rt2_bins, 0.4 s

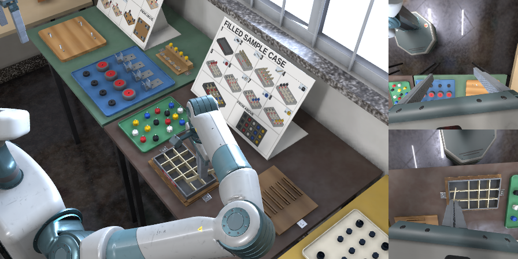R 489 -246 75, 0 0 -100, 33 94 0, 2. L 352 504 276, 0 0 -100, 0 100 0, 128. Base. Camera -54 -776 1093, 47 49 -74, 71 -70 -1

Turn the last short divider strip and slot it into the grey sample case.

0 125 139 118 128 129 148 255 128 128 128 128 128 128 0 128 128 128
